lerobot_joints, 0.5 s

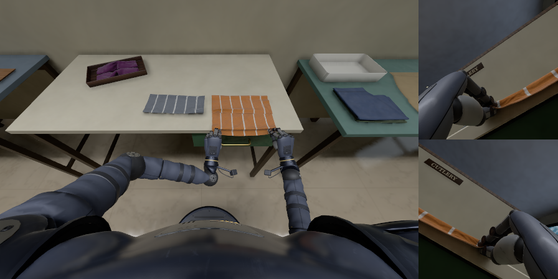R joints -12 9 14 89 -25 39 39, 522 -308 846, 94 16 -30, 29 5 96, 0, tips 15 41 125, 25 48 125, 6 48 126, -10 41 57, -21 40 52. L joints 44 10 -110 79 -66 -94 119, 521 -44 846, 95 -12 -30, -30 3 -95, 0, tips 14 -41 125, 22 -49 125, 6 -49 126, -10 -41 57, -22 -41 51. Torso joints 705. Base. Head 0 57. Camera 119 0 1403, 54 0 -84, 0 -100 0
{"right_j1.pos": -12.2, "right_j2.pos": 9.0, "right_j3.pos": 13.7, "right_j4.pos": 88.5, "right_j5.pos": -25.1, "right_j6.pos": 38.5, "right_j7.pos": 38.8, "right_grip.pos": 0, "right_thumb_x.pos": 15.2, "right_thumb_y.pos": 41.4, "right_thumb_z.pos": 124.9, "right_index_x.pos": 24.6, "right_index_y.pos": 47.8, "right_index_z.pos": 124.9, "right_middle_x.pos": 5.6, "right_middle_y.pos": 48.2, "right_middle_z.pos": 125.5, "right_ring_x.pos": -9.6, "right_ring_y.pos": 40.6, "right_ring_z.pos": 57.3, "right_little_x.pos": -21.4, "right_little_y.pos": 40.5, "right_little_z.pos": 52.0, "left_j1.pos": 44.3, "left_j2.pos": 9.8, "left_j3.pos": -110.1, "left_j4.pos": 79.2, "left_j5.pos": -66.0, "left_j6.pos": -93.8, "left_j7.pos": 119.4, "left_grip.pos": 0, "left_thumb_x.pos": 14.5, "left_thumb_y.pos": -41.1, "left_thumb_z.pos": 124.7, "left_index_x.pos": 21.9, "left_index_y.pos": -49.1, "left_index_z.pos": 125.3, "left_middle_x.pos": 5.9, "left_middle_y.pos": -48.6, "left_middle_z.pos": 125.7, "left_ring_x.pos": -9.5, "left_ring_y.pos": -41.1, "left_ring_z.pos": 56.9, "left_little_x.pos": -21.6, "left_little_y.pos": -40.9, "left_little_z.pos": 51.5, "t1.pos": 705.2, "forward.pos": 0.0, "left.pos": 0.0, "turn_left.pos": 0.0, "pan.pos": 0.0, "tilt.pos": 57.3}

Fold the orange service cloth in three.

{"right_j1.pos": -14.9, "right_j2.pos": 24.2, "right_j3.pos": 3.8, "right_j4.pos": 104.1, "right_j5.pos": -27.1, "right_j6.pos": 9.0, "right_j7.pos": 51.9, "right_grip.pos": 0, "right_thumb_x.pos": 18.8, "right_thumb_y.pos": 71.5, "right_thumb_z.pos": 110.1, "right_index_x.pos": 18.7, "right_index_y.pos": 33.6, "right_index_z.pos": 118.5, "right_middle_x.pos": 4.6, "right_middle_y.pos": 34.0, "right_middle_z.pos": 117.3, "right_ring_x.pos": -10.2, "right_ring_y.pos": 42.8, "right_ring_z.pos": 55.6, "right_little_x.pos": -21.5, "right_little_y.pos": 41.6, "right_little_z.pos": 50.9, "left_j1.pos": 49.1, "left_j2.pos": 15.1, "left_j3.pos": -102.9, "left_j4.pos": 95.1, "left_j5.pos": -49.6, "left_j6.pos": -86.0, "left_j7.pos": 106.7, "left_grip.pos": 0, "left_thumb_x.pos": 18.3, "left_thumb_y.pos": -71.0, "left_thumb_z.pos": 109.9, "left_index_x.pos": 19.2, "left_index_y.pos": -34.1, "left_index_z.pos": 118.7, "left_middle_x.pos": 4.4, "left_middle_y.pos": -34.8, "left_middle_z.pos": 116.8, "left_ring_x.pos": -10.4, "left_ring_y.pos": -42.9, "left_ring_z.pos": 55.7, "left_little_x.pos": -21.3, "left_little_y.pos": -40.9, "left_little_z.pos": 51.3, "t1.pos": 705.2, "forward.pos": 0.2, "left.pos": 0.0, "turn_left.pos": 0.0, "pan.pos": 0.0, "tilt.pos": 57.3}
